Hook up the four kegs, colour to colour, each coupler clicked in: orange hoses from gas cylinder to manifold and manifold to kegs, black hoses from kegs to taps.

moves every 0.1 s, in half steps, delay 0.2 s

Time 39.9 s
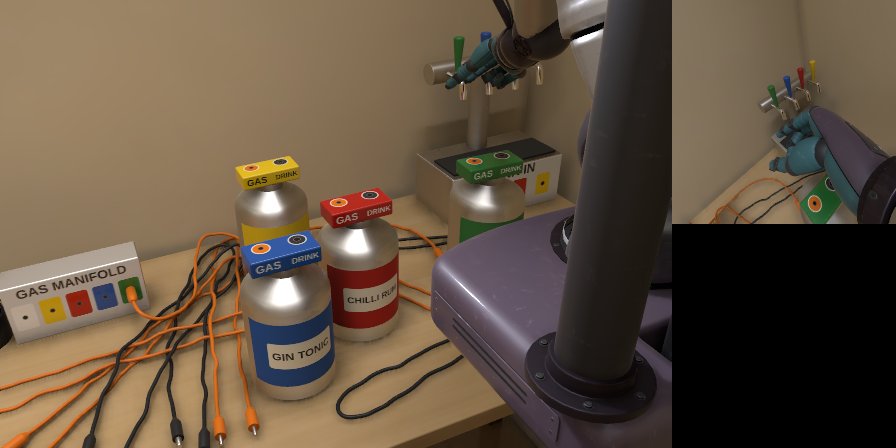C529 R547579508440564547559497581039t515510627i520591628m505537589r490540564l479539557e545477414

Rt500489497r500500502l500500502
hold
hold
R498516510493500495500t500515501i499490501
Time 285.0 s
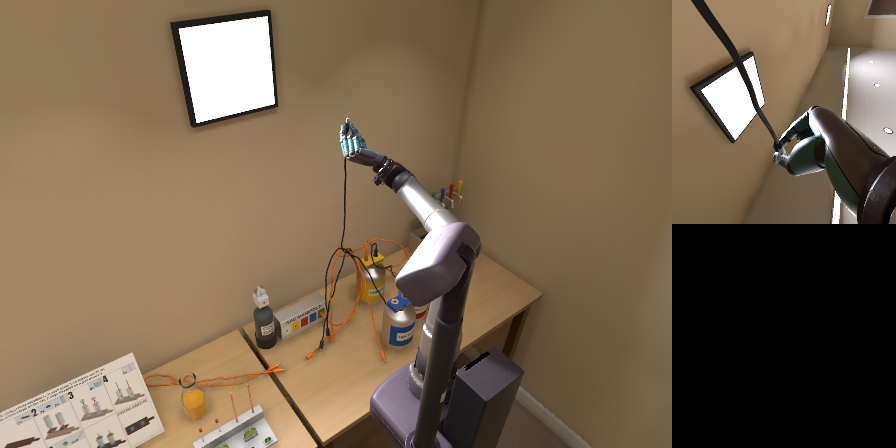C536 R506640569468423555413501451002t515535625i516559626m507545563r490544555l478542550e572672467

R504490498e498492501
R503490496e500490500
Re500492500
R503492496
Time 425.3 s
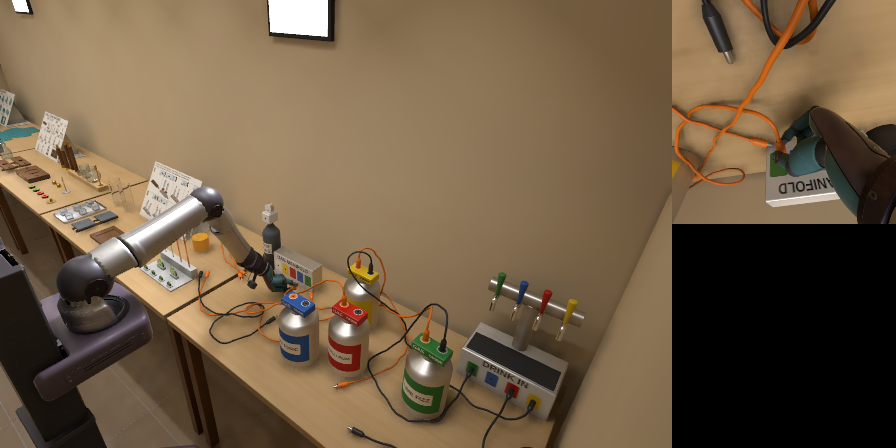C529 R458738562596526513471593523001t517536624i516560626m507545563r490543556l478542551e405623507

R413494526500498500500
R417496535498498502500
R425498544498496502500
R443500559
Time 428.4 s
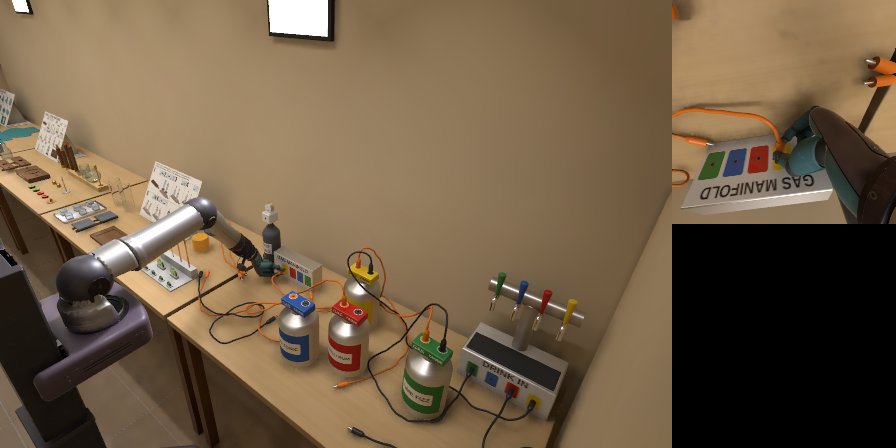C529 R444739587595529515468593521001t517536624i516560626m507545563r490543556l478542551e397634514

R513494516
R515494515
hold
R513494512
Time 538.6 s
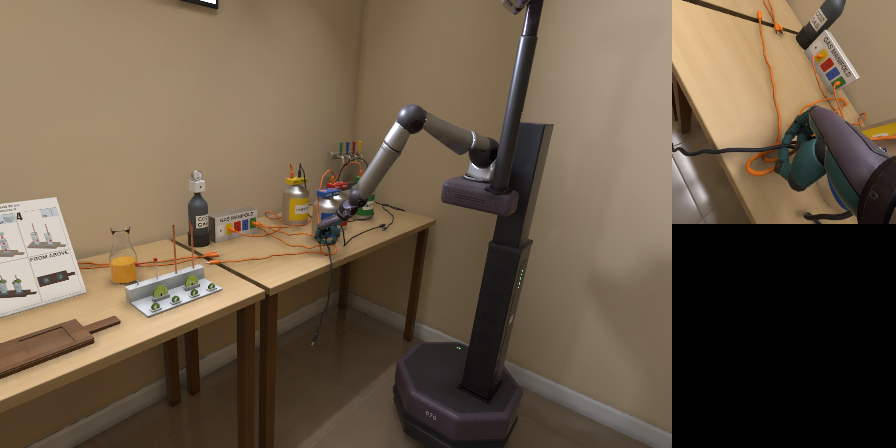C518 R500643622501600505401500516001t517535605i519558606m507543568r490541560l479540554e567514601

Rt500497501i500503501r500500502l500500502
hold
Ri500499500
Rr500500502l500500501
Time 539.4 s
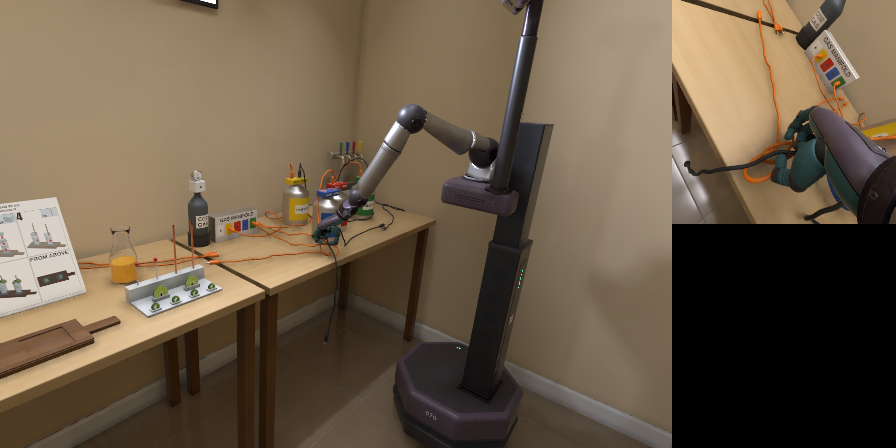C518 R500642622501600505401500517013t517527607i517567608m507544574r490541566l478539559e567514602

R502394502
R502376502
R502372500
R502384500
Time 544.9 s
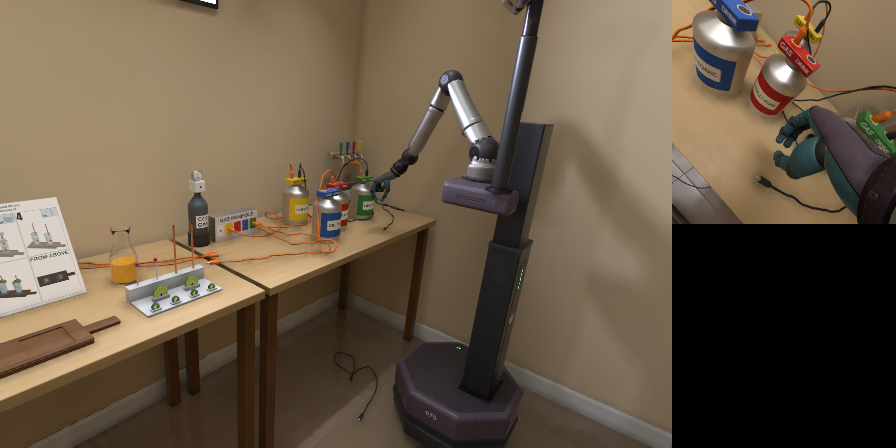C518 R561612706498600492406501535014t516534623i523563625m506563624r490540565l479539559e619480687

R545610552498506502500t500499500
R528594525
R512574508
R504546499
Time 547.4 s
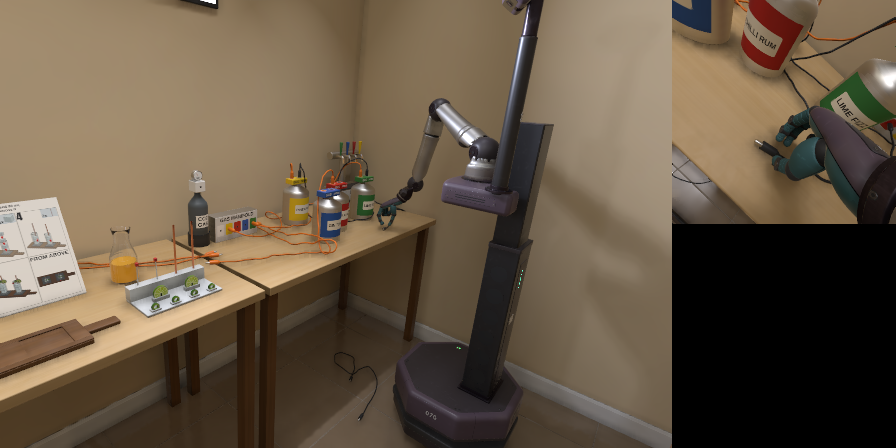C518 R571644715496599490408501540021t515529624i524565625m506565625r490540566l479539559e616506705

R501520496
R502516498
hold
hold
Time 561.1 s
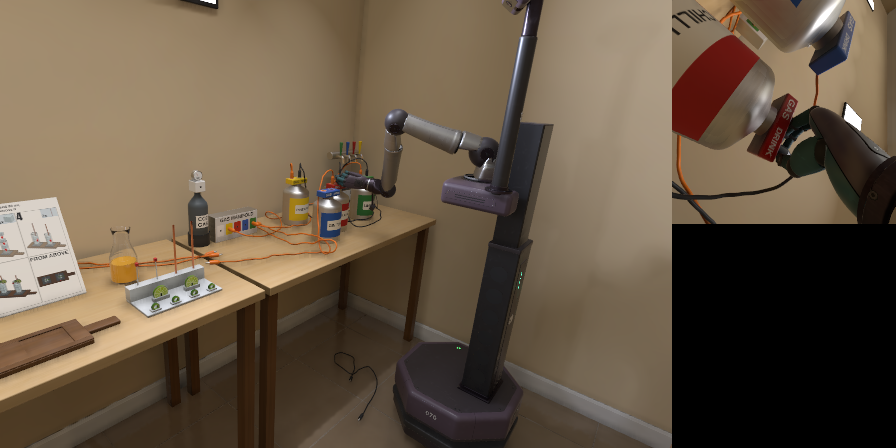C518 R511592713442490581420491441010t510535624i523559625m506561625r490543556l478542551e561520645

R504522501501502496500t501497500i501505500m500504500
hold
R502518498t500498500i502503500m500502500
Ri502503500
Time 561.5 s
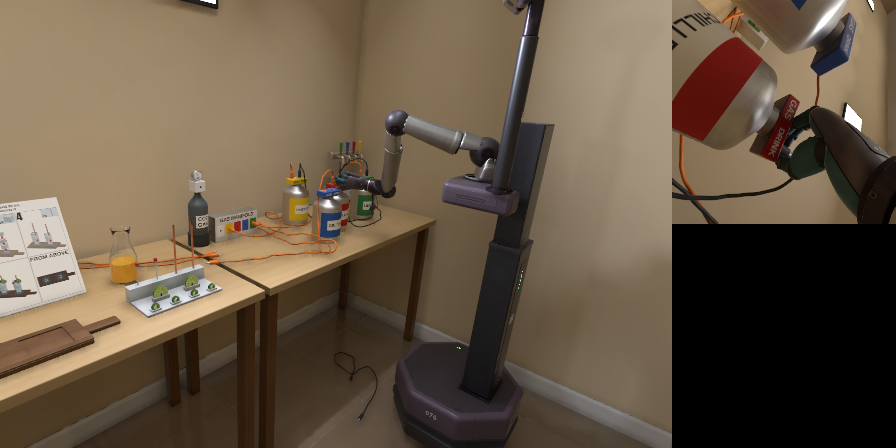C518 R512593714442491581420491441016t511532624i522562625m506564625r490543556l478542551e561520646

Rm500499500
hold
R499516496i503503500
R499512496m500499500
R499508496i503504501
R499504496i504504501
R499502496i504504501
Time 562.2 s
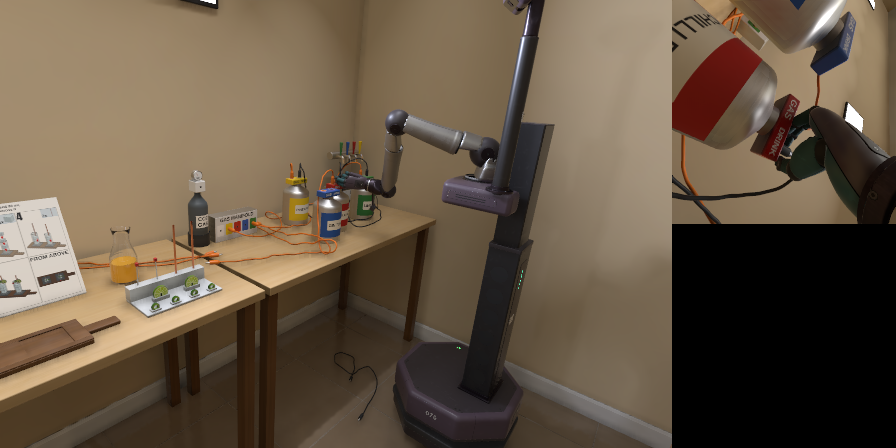C518 R512593714442492581420491441018t510531624i522563625m506565625r490543556l478542551e561520646

R499502496
hold
hold
R499504496
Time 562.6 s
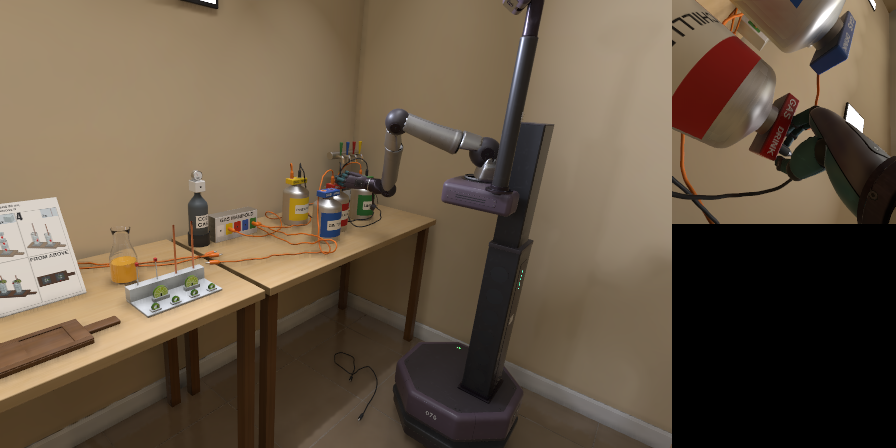C518 R512592714442492581419492441019t510531624i524564625m506564625r490543556l478542551e562519645

R499496496494500493500
R499486496487500488500i502504500
R499482494480502484500
R503480495478502482500
R504486497483502487500i498498500
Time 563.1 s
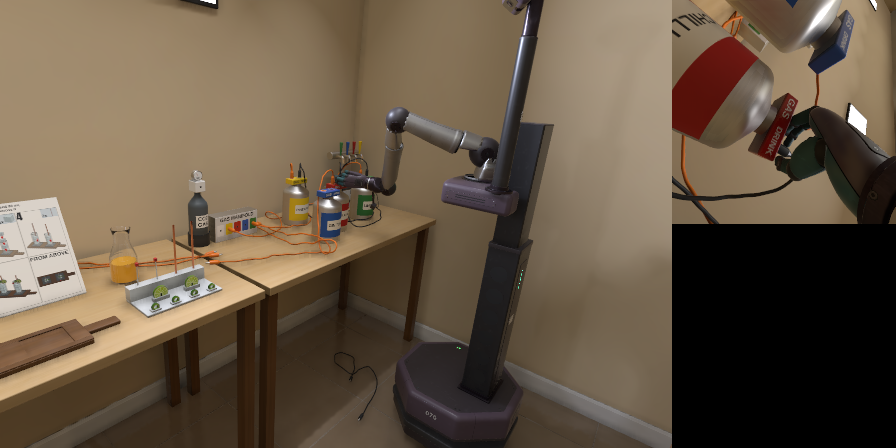C518 R511592714441496581419493441019t510531624i526566625m506564625r490543556l478542551e562517644

Ri498496500
R504498499i498496500
hold
hold
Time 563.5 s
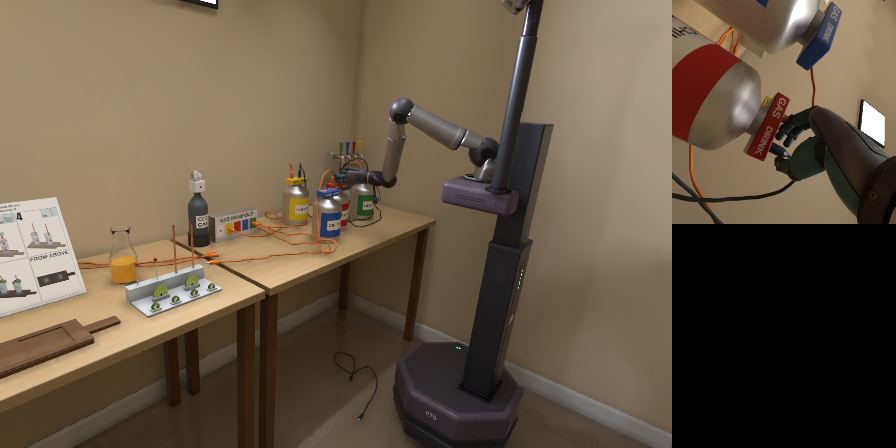C518 R511590713442509581418493443019t511530624i525565625m506564625r490543556l478542551e565509643

R504498501
hold
R505498503
R505498503t502499500r500498503l501498502
R505498503t503499500i500501500r500497504l500499503
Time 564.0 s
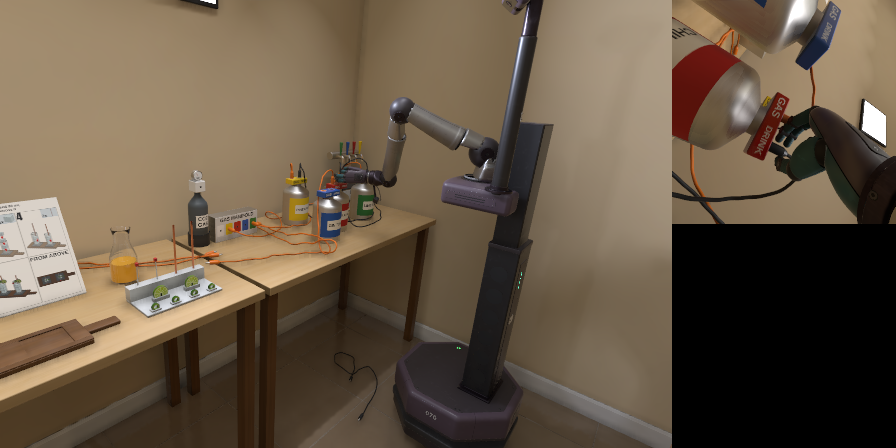C518 R511590713442509581418493443018t511530624i524563625m506564625r490543556l478542551e565508643

Rt503499500r500499505l501498506
Rt503500500r500499503
Rr500500502l500500503
Rr500500502l500500502
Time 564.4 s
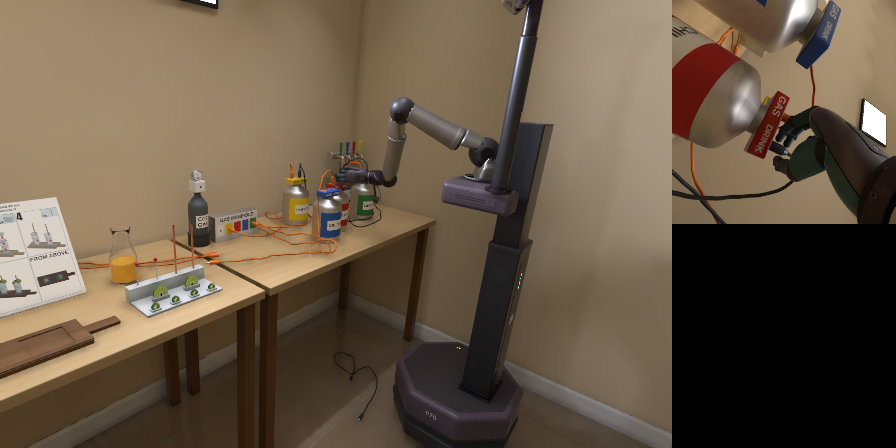C518 R512590713442509581418493443020t513529624i524564625m506564625r490541561l478540556e565508643

Rr500500502l500500502
Rt500504500i500495500m500495500r500500504l501499502
hold
Ri500495500m500495500
Rt500503501i500499500m500499500
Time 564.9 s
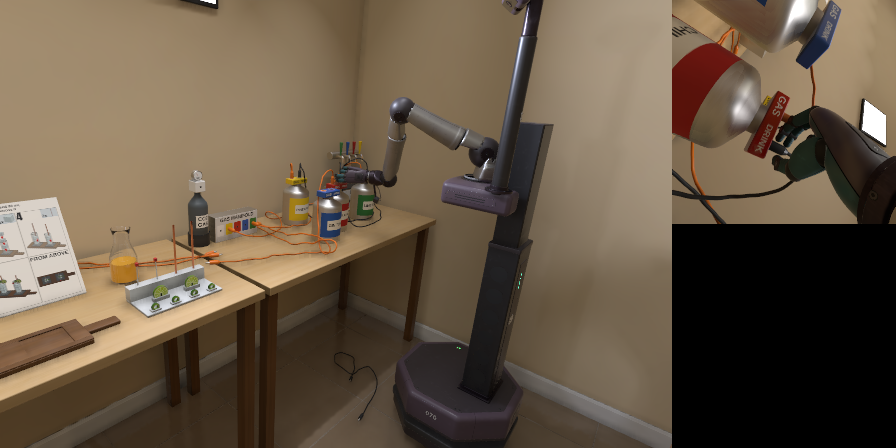C518 R512590713442509581418493443018t515530624i524564625m506563625r490540564l478539559e565508643

Rt501504499i499497499m500497499
Rt502516495i498491497m500492496r500500498l500501498
R502498502t503526489i497486495m499486493r500500497l501500497
Rt503528487i497485494m499485492
Rt503528487i497484494m499485493r500500497l501500497
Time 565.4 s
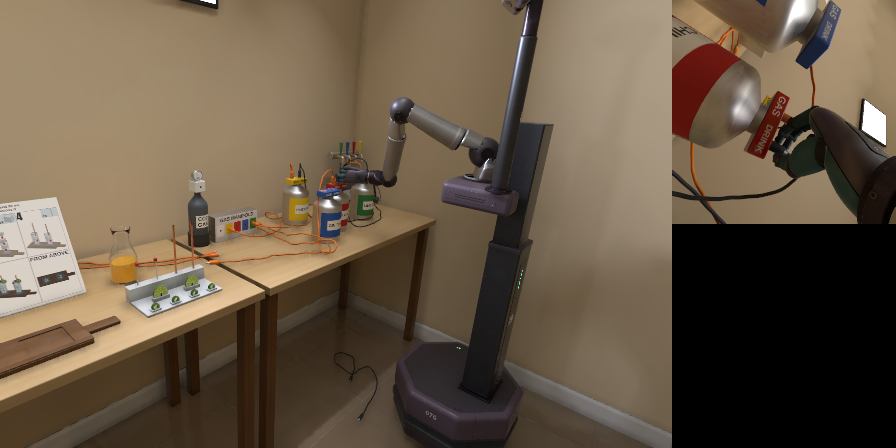C518 R512590713442509581418493443010t515534624i524560625m506559625r490540565l479539559e565508643

Rr500500497
Rl500500498
Rr500500497l500500498
hold
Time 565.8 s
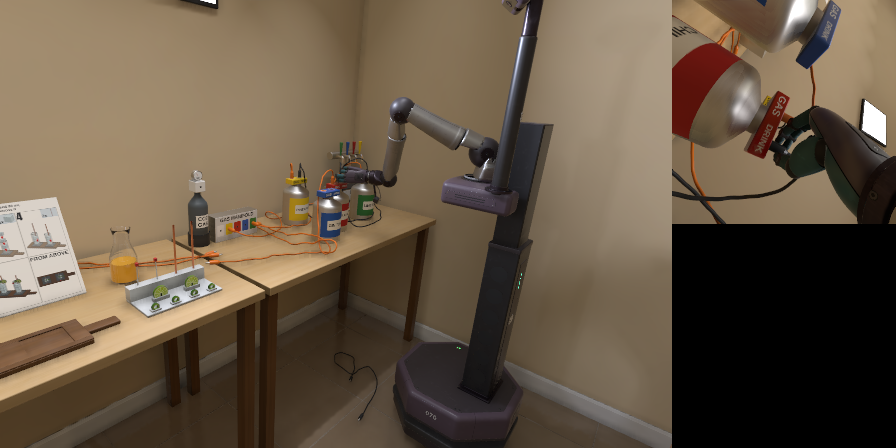C518 R512590713442509581418493443009t515535624i523559625m507559625r490540561l479539555e565508643

Rr500501497l500501498
hold
R504502501
R504504501r500501498l500501499
R504506501
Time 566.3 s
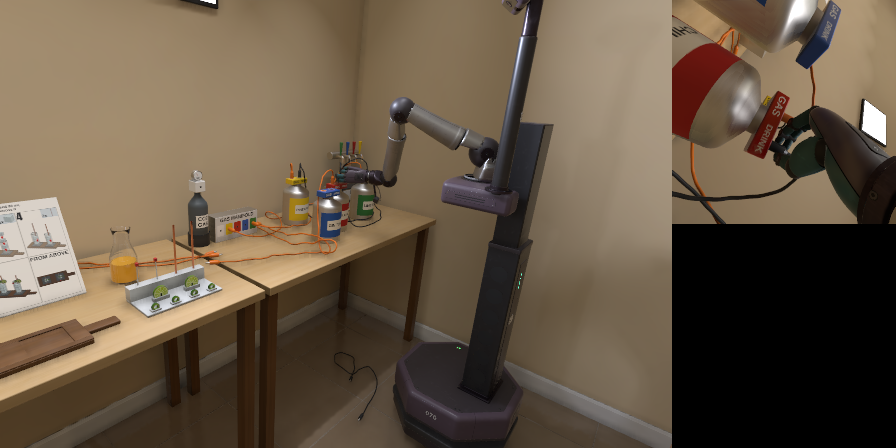C518 R512590713442509581418493443009t515535624i523559625m507559625r490541558l479540553e565508643

R504510501
R504512501r499501499l500501499
R504514501
R504516501
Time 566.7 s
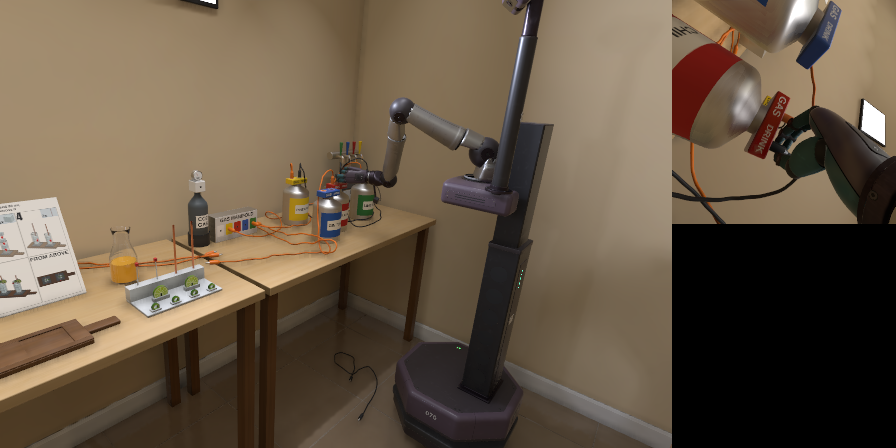C518 R512590713442508581418493443009t514535623i523559625m507559625r490542556l478541552e565509643

R504516501
R504516501
R506516501
R506518501
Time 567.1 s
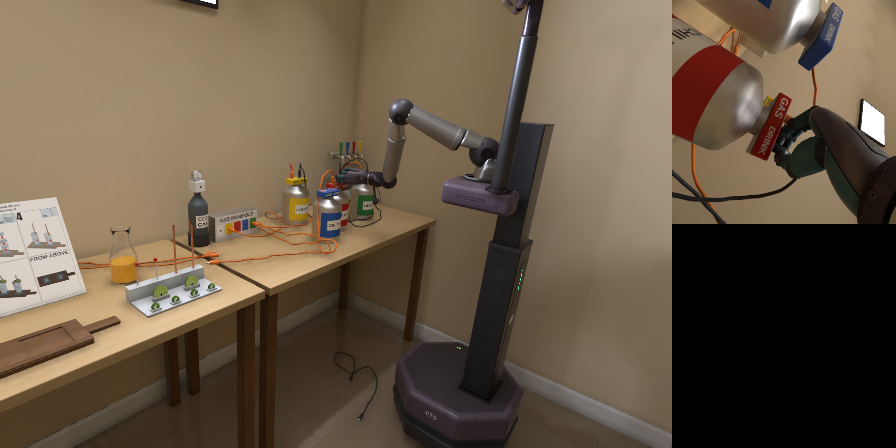C518 R511591713442508581418493443009t514535623i523559625m506559625r489542556l478542551e564510644

R506520501497500496500
hold
hold
hold
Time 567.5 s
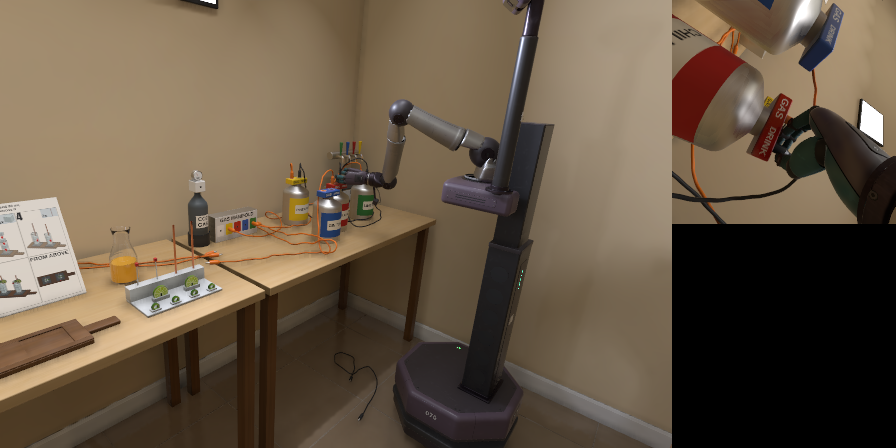C518 R511591713442507581419492442009t513535623i523559625m506559625r489542556l478542551e564511644

R505514503t503515495i499492497m500492496
R505508503t501500500i500500501m500499500
R505502503t500498500i500502500m500502500
R505494503t501496500i500504500m500503500
R505484503t502495500i500505499m500505499r500499502l500499501
R507480496t503495500i501505499r500498506l500500503
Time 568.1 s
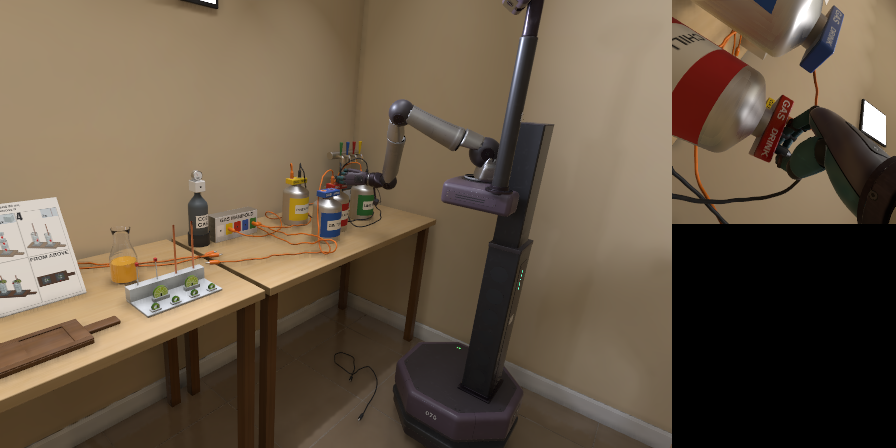C518 R512592713442509581418493443013t511533624i523560626m506561626r489542556l478542551e564510644

R518480478t503498501i501503500r500500505l500499504
R531482453500498500500i501501500r500499503l501498506
R549484419500496498500r500500502
R557488390497490495500m500499500r500500502l501500502
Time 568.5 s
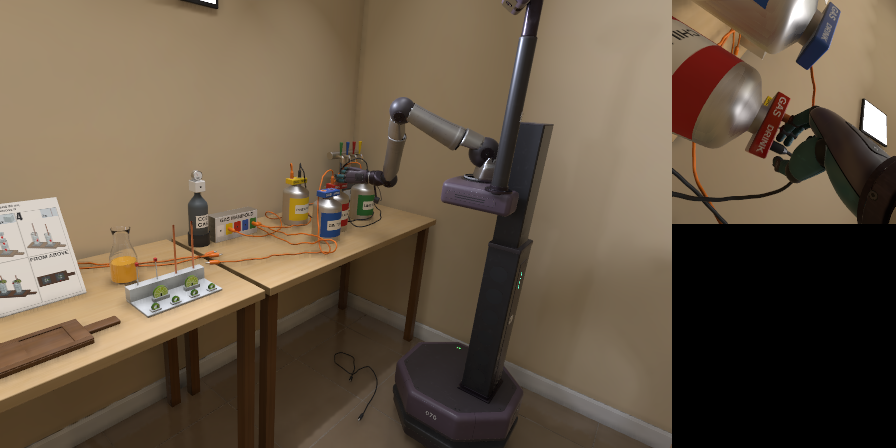C518 R513590712442509581418493443023t514528624i523566625m506566625r490541561l478541554e565507642

R557494366493484493500r500500502l500500502
R546502354488476490500r500500502
R532512345483468487500r500500502
R517518343480460484500r500500502l501500501
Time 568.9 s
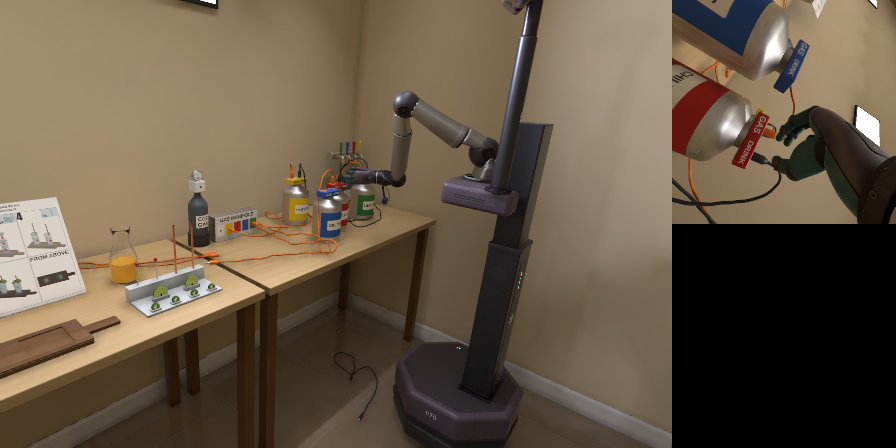C518 R520588697439512578421494439022t515529624i524565625m506565625r490541563l478540558e567502635

R509524343480456482500
R503528344478452482500
R503530346478452482500r500499501
R504530348478450482500
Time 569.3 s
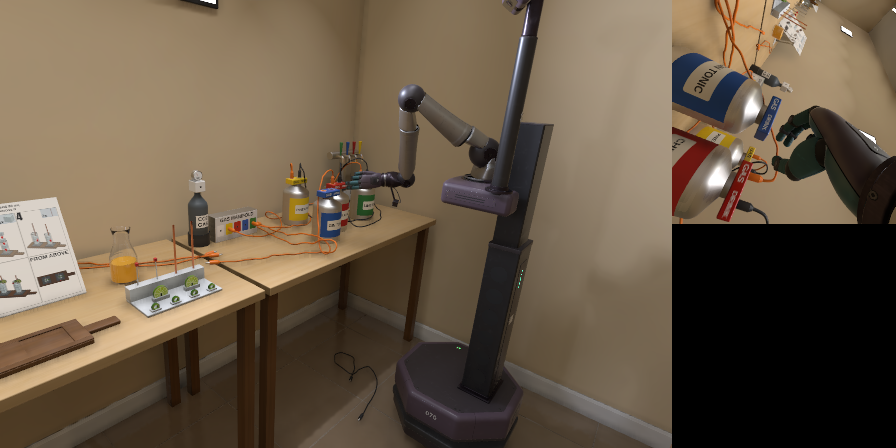C518 R523591671427524563434493426022t515529624i524565625m506565625r490541565l479539559e570497627

R509528351480448480500
R513528351482446479500e508496460
R521524353484444481500e508498460
R528524356486444480500e508500458
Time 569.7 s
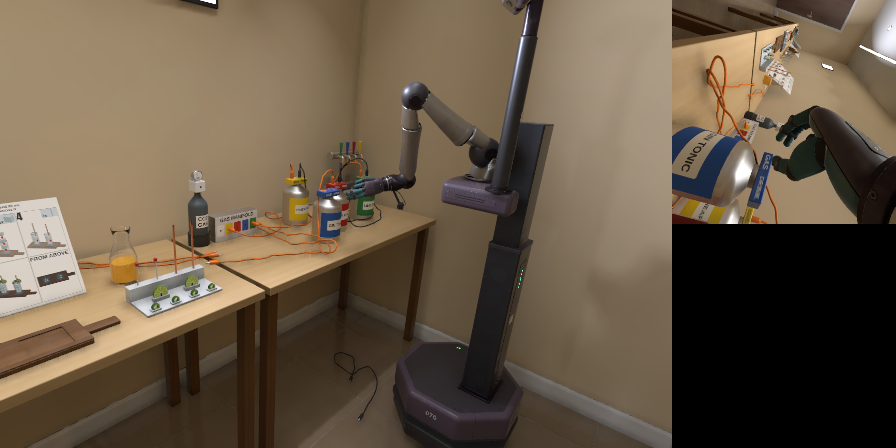C518 R523597642415540534458489410022t515529624i524565625m506565625r490540566l479539560e572495619

R535522358488442480500
R541520361490440480500
R548518366492438481500
R556516372494438481500
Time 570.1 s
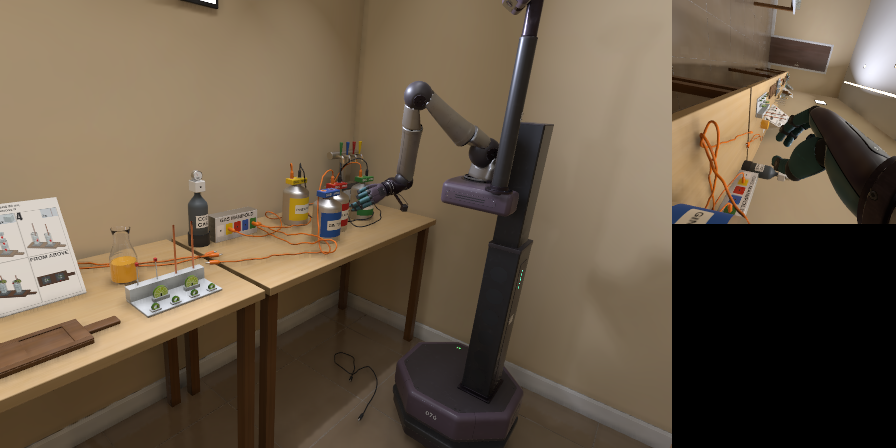C518 R526602618414551504487485402022t515529624i524565625m506565625r490540566l479539560e573494613

R563516379499436484500e511504455
R569518386501434484500e512508451
R574520393505430487500e514512446
R576522403508428488500e514514446
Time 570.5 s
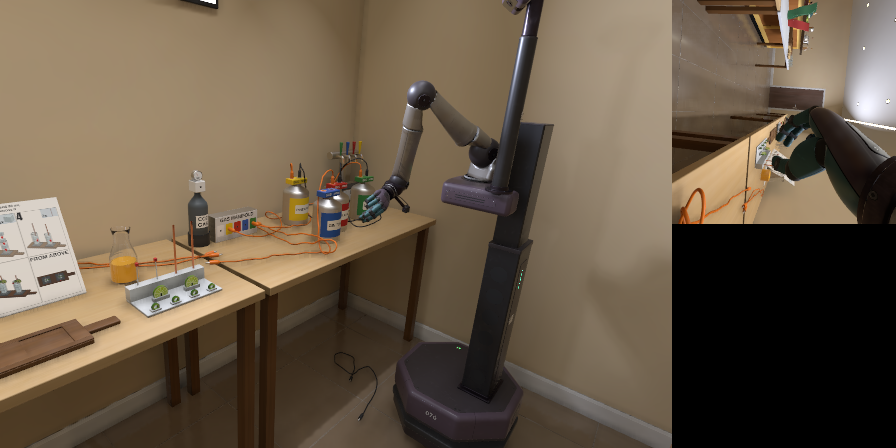C518 R534605598422559477515482403022t515529624i524565625m506565625r490540566l479539560e574494608

R579526415511428492500e515516444
R577534427513426495500
R572546441516426501500
R563558450517428505500
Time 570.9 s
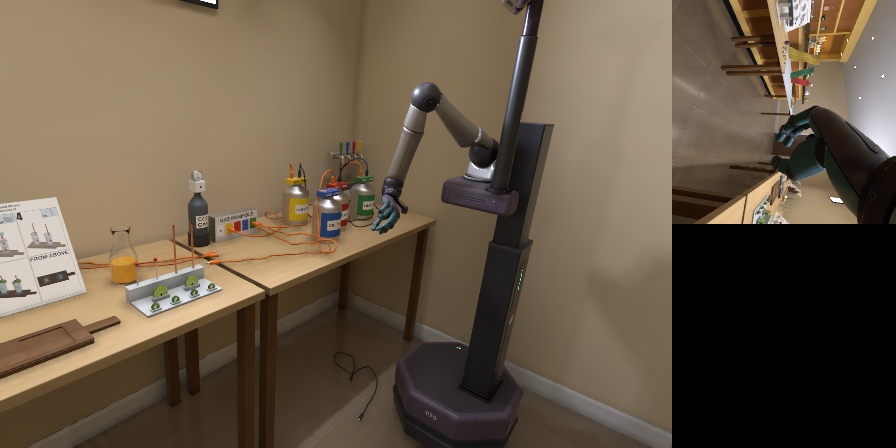C518 R546609580441565452550483415022t515529624i524565625m506565625r490540566l479539560e577496599

R548576464516440507500
R532588475514454507500
R518586486509472504500e483574467
R509572494505484503500
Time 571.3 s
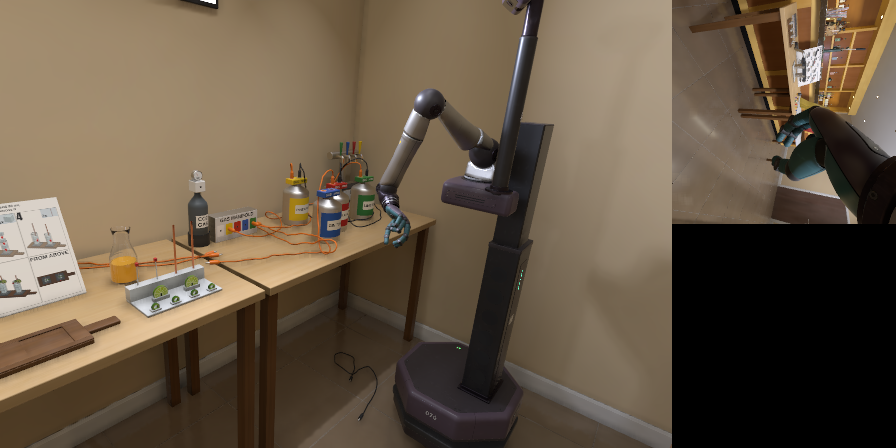C518 R557618571462569439580491440022t515529624i524565625m506565625r490540566l479539560e578502590

R506546499
hold
hold
R502500500
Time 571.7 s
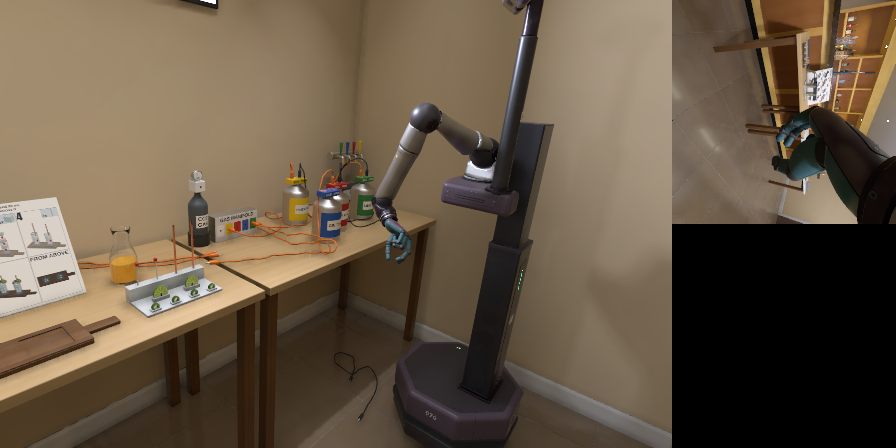C518 R560630569468571437587495451022t515529624i524565625m506565625r490540566l479539560e575513586

hold
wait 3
Rt500496501i500506502m500497498
Rt500483502i498519503m499485486
Rt500470501i496531501m499477467
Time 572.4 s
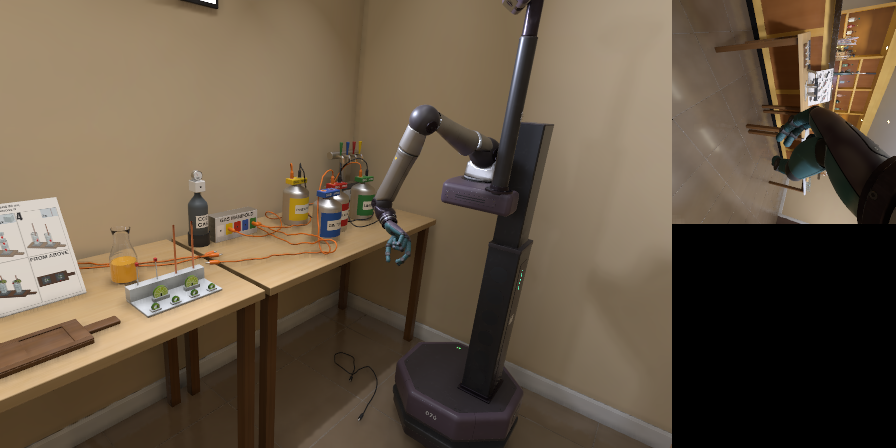C518 R560631569468571437587495451022t515528625i524566626m506565625r490540566l479539560e575514586

Rt500465498i492533497m500482460
Rt500474496i494522495m501493468
Rt500486497i495510497
Ri498503499m500500494
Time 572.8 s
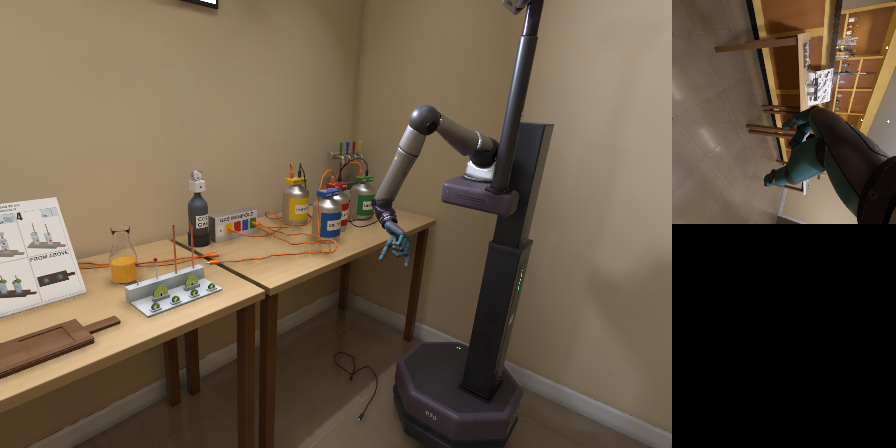C518 R560631569468571437587495451059t515497625i518600626m506542588r490540566l479539560e575514586

Ri499501500m500501495
hold
B500497500
B502486499
B503471499
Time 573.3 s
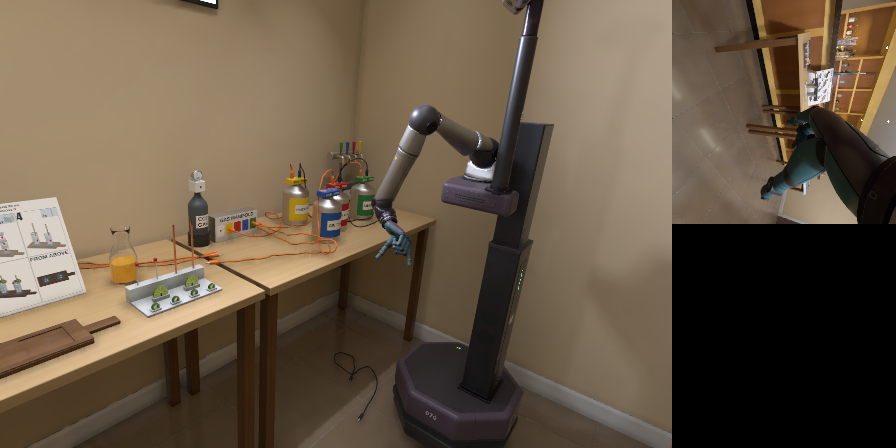C518 R560631569468571437587495451072t515488623i515606624m506543575r490540566l479539560e575514586

B505456498
B506447497
B507443497
B506446498
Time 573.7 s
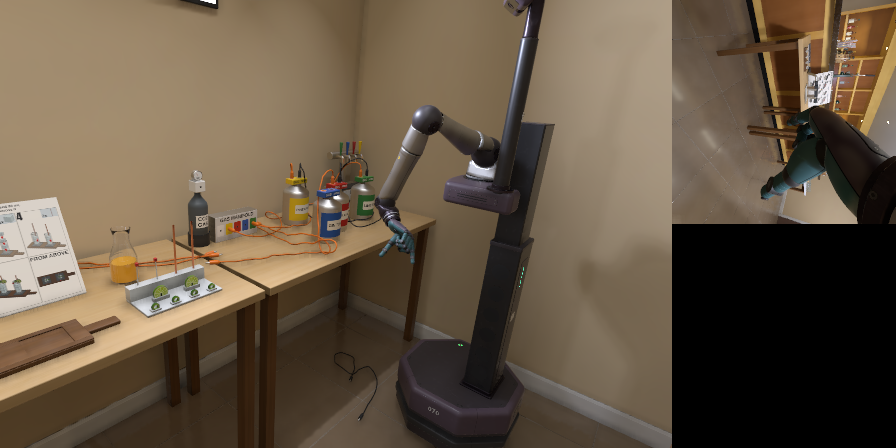C518 R565631578468571437587495451072t515488623i515606624m506544574r490540566l479539560e580513595

B505454498
B503468498
B502484499
hold
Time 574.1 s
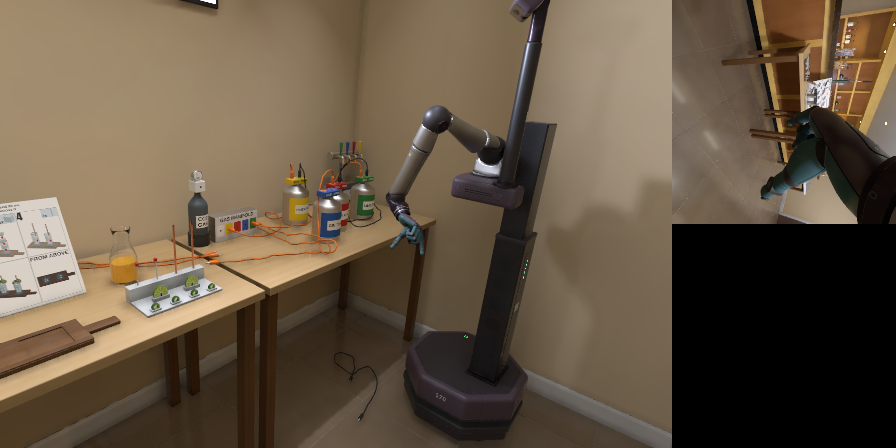C518 R577631598468571437586495450072t515488623i515606624m506544574r490540566l479539560e592514615

hold
hold
hold
hold
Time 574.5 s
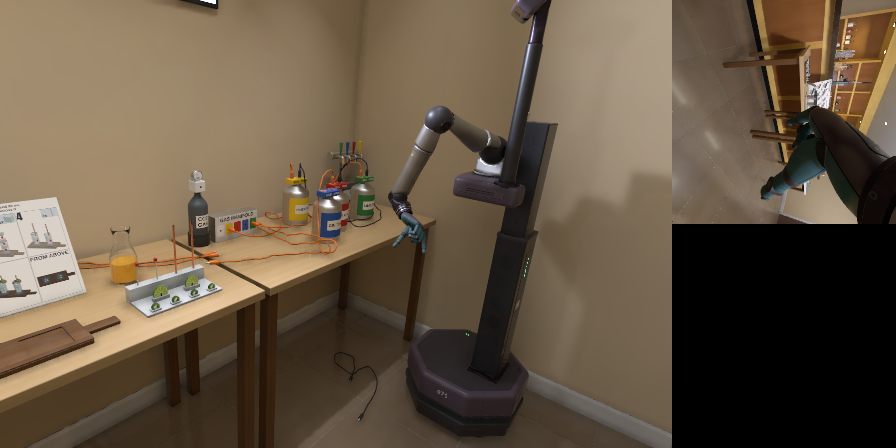C518 R579631601468571437586495450072t515488623i515606624m506544574r490540566l479539560e594514618

hold
hold
hold
R502502502
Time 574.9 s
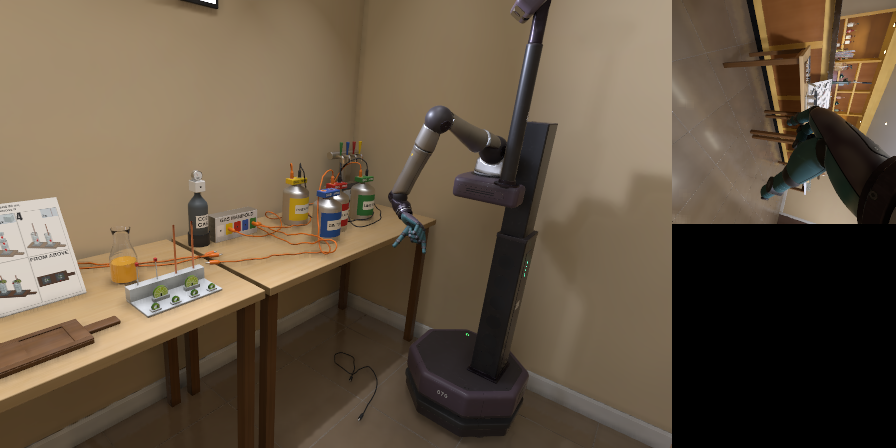C518 R579631601468571437586495450072t515488623i515606624m506544574r490540566l479539560e594514618

R502506502e500510500
R502516502e500518500
R502526500e502528500
R502536500e502538500
R502544500e500546498
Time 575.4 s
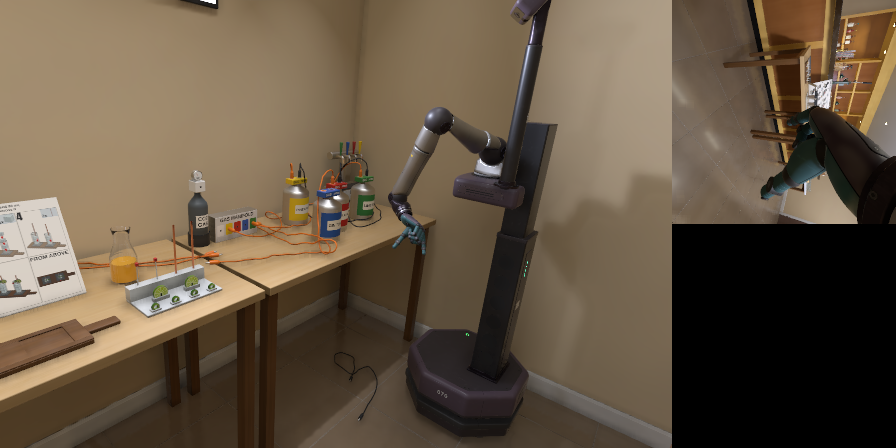C518 R579633601468571437586495450072t515488623i515606624m506544574r490540566l479539560e594515619

R502554500e498554498
R502562502e496562499
R502564502e496564501
R502562502e498562500
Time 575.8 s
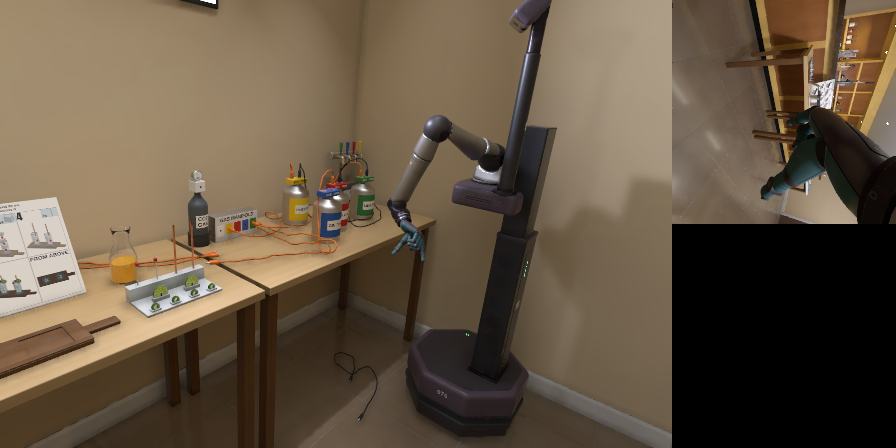C518 R579641601468571437586495450072t515488623i515606624m506544574r490540566l479539560e594522618

R502556500e500558500
R502554500e502556500
R502556500e500558498
R502552502e500554498
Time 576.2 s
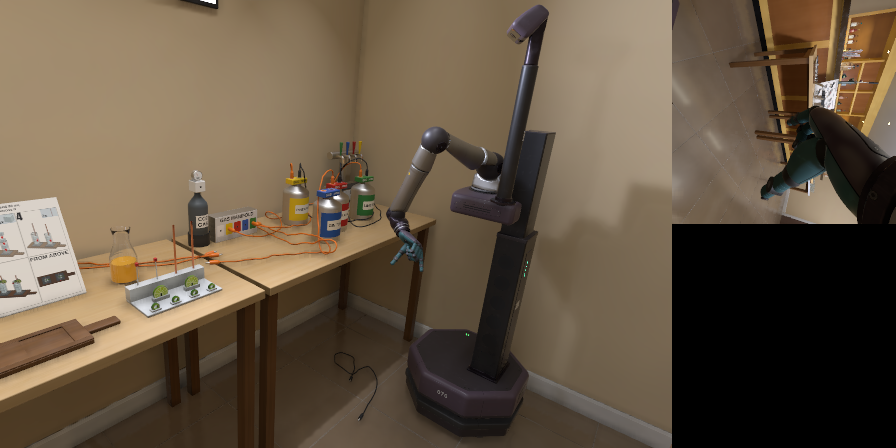C518 R579651601468571437586495450072t515488623i515606624m506544574r490540566l479539560e594532619

R502550502e500552500
R502550502e500552500
R502552500e500554500
R502552500e500554500
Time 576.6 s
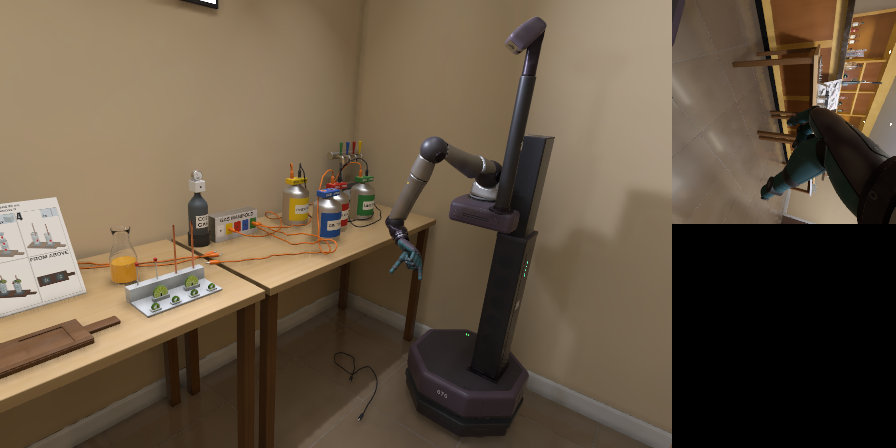C518 R579660601468571437586495450072t515488623i515606624m506544574r490540566l479539560e593541619

R502552500e502554500
R502554502e502556500
R502556502e500560500
R502556502e500558498
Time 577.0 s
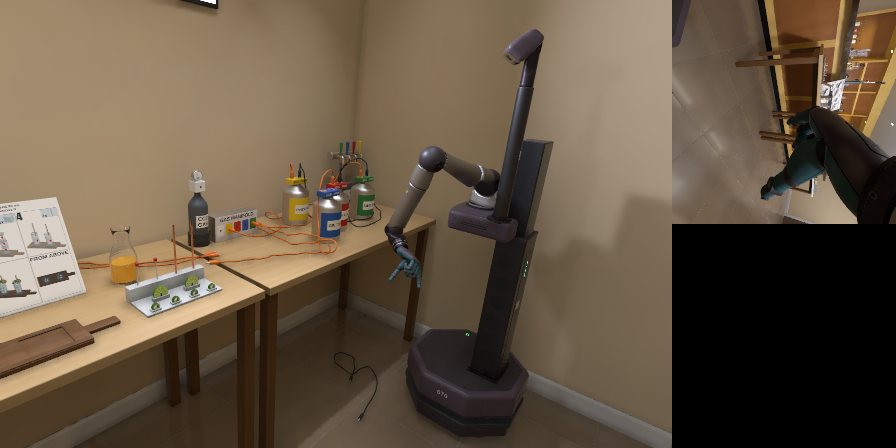C518 R579668601468571437586495450072t515488623i515606624m506544574r490540566l479539560e594549619

R502550500e500552498
R500546500e500548500
R502548500e500550500
R502550500e500552500
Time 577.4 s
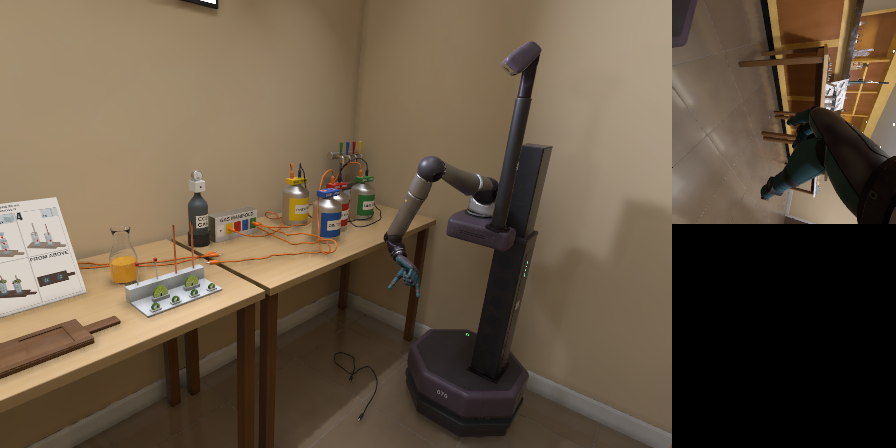C518 R579678601468571437586495450072t515488623i515606624m506544574r490540566l479539560e594560619

R502550500e500552500
R502548502e502552500
R500554502e500556500
R502556502e500558500
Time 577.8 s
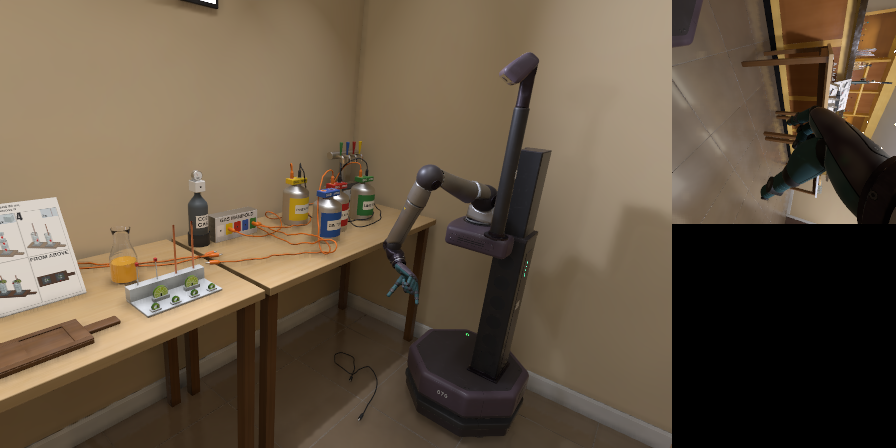C518 R579685601468571437586495450072t515488623i515606624m506544574r490540566l479539560e594566619

R502556500e500558498
R502550500e502552498
R502550500e502552498
R500550500e500552500
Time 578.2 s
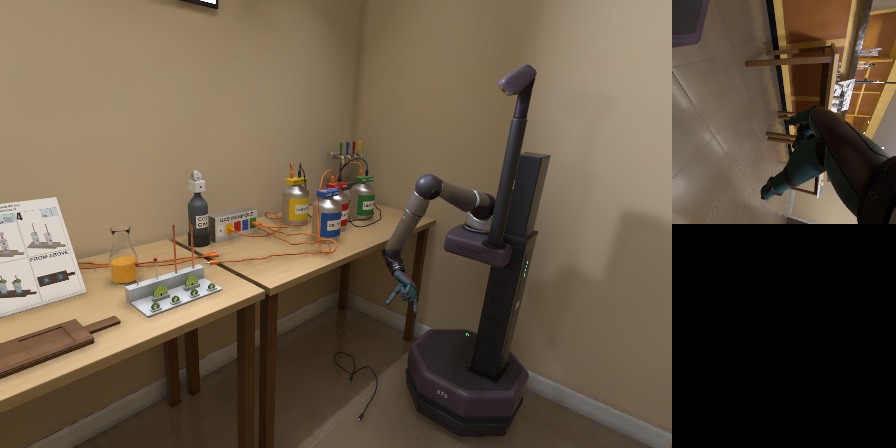C518 R579694601468571437586495450072t515488623i515606624m506544574r490540566l479539560e594575619

R500550500e500552500
R500550500e500552500
R502552502e500554500
R502552502e502554500
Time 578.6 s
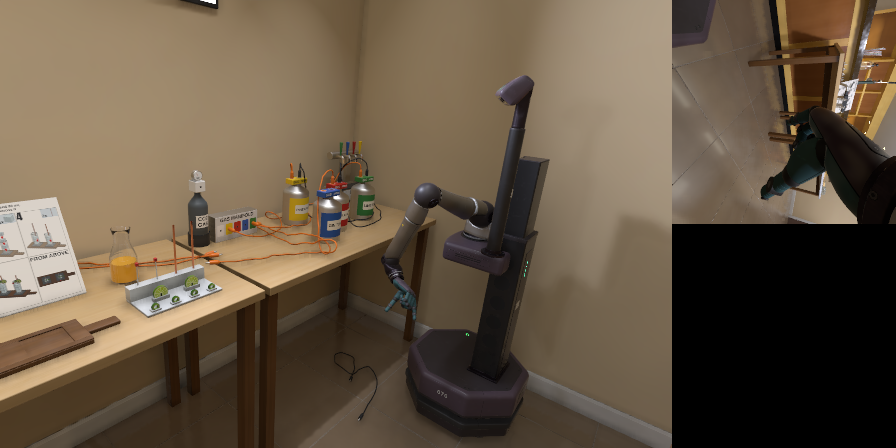C518 R579703601468571437586495450072t515488623i515606624m506544574r490540566l479539560e594584619

R502546502e504550499
R502538500e504542499
R502526500e504530499
R502516500
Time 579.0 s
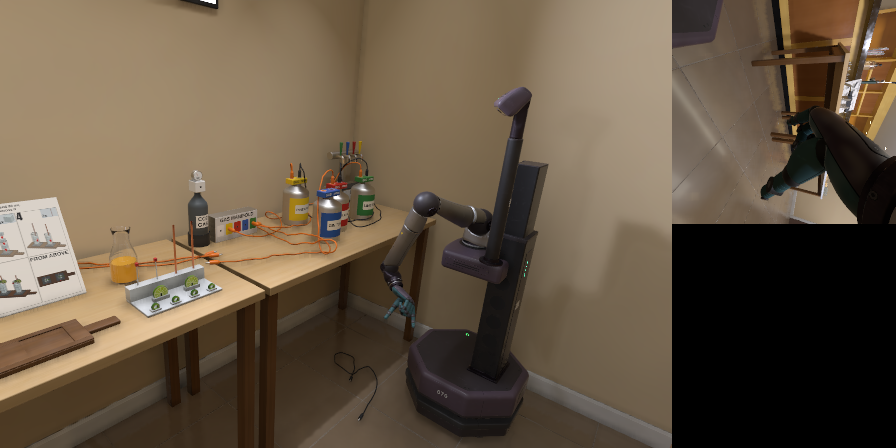C518 R579712601468571437586495450072t515488623i515606624m506544574r490540566l479539560e594594619

hold
hold
hold
hold
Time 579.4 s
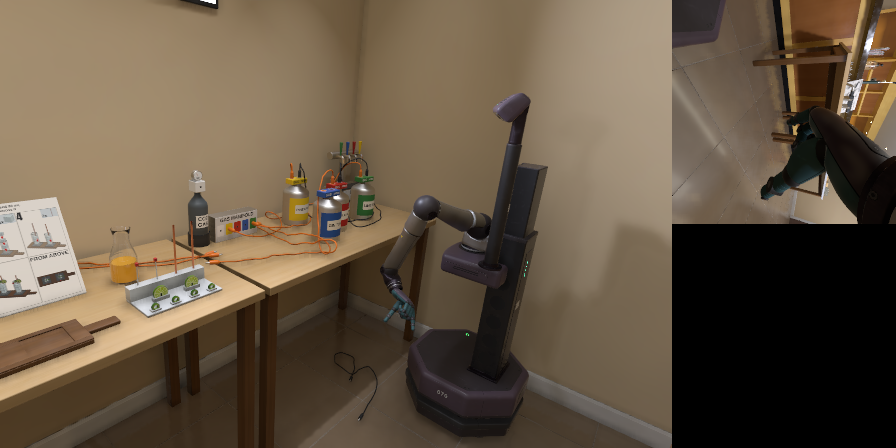C518 R579714601468571437586495450072t515488623i515606624m506544574r490540566l479539560e594596619

hold
R500502500
R500506500e500508500
R500514500e500516500
R502524502e500526500
R502534502e500536500
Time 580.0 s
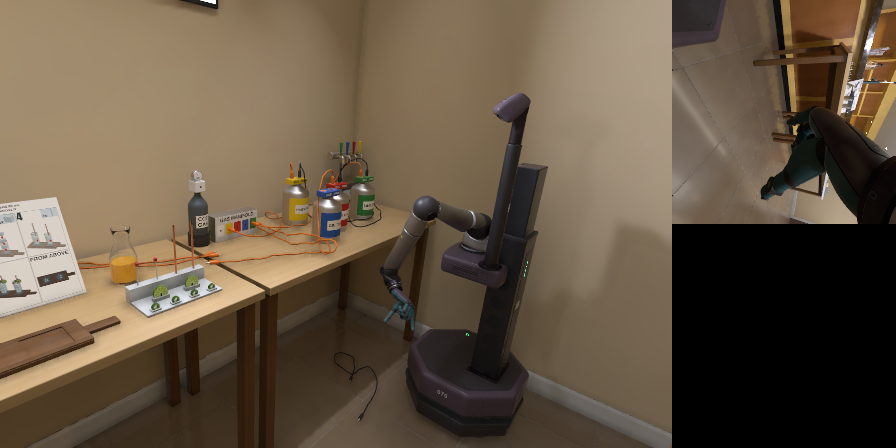C518 R579714601468571437586495450072t515488623i515606624m506544574r490540566l479539560e594596619

R502544502e500546498
R502554500e498554498
R500560500e496560499
R500556500e498558500
